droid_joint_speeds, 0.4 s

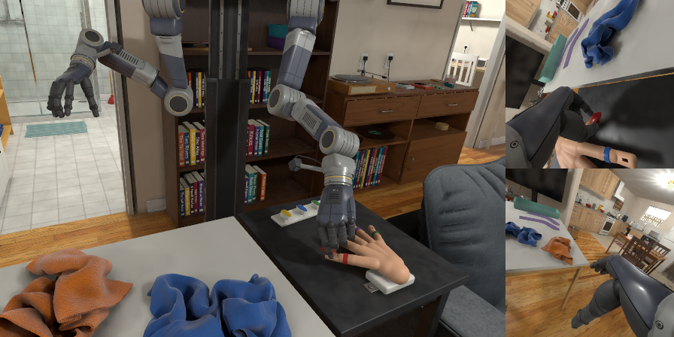R joints 17 -10 76 121 65 -98 -40, 227 -432 232, 36 15 -92, 87 -42 27, 96, tips 15 -12 123, 21 106 124, 4 106 125, -13 107 122, -28 104 102. L joints -23 33 37 55 0 -46 -53, 633 146 44, 16 19 -97, -84 54 -3, 5, tips 15 -32 125, 16 -61 125, 7 -43 69, -10 -41 61, -21 -40 56. Torso joints 662. Base. Camera 1216 -168 510, -89 19 -41, 18 98 6

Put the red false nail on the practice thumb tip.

[0.00, 0.00, 0.00, 0.00, 0.00, 0.00, 0.00, 0.00, 0.000, 0.000, 0.000, 0.000, 0.000, 0.000, 0.000, 0.000, 0.000, 0.000, 0.000, 0.000, 0.000, 0.000, 0.000, 0.00, 0.00, 0.00, -0.01, 0.00, 0.01, -0.01, 1.00, 0.000, 0.000, 0.000, 0.000, 0.000, 0.000, 0.000, 0.000, 0.000, 0.000, 0.000, 0.000, 0.000, 0.000, 0.000, 0.000, 0.000, 0.000, 0.000]
